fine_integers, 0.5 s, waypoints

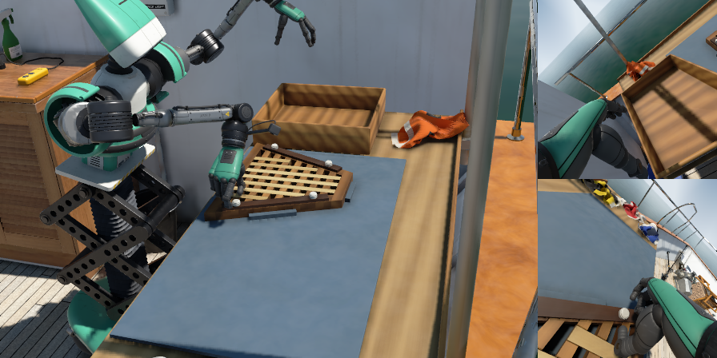R 511 -239 902, 0 0 -100, 1 -100 0, 32, tips 16 15 108, 16 79 109, 6 43 74, -10 41 65, -21 39 59. L 462 473 1101, 0 0 -100, -100 0 0, 96, tips 15 12 123, 21 -106 124, 4 -106 125, -12 -107 122, -28 -104 102. Base. Camera 1050 -1440 1677, -31 82 -48, 95 32 -6
51132,-23862,90163,31398,121,12,3186,1589,1455,10843,1555,7939,10920,607,4343,7403,-984,4067,6530,-2112,3914,5899,46191,47283,110117,22207,-22185,-6,9600,1511,1203,12308,2108,-10567,12423,402,-10621,12530,-1249,-10690,12154,-2809,-10438,10221,0,0,0

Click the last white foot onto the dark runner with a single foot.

51192,-23849,96944,31386,130,-1,3230,1583,1447,10848,1604,7932,10933,604,4344,7415,-987,4070,6542,-2075,3918,5914,46170,47300,110115,22204,-22181,-6,9600,1511,1203,12308,2108,-10567,12423,402,-10621,12530,-1249,-10690,12154,-2809,-10438,10221,-8,-7,0
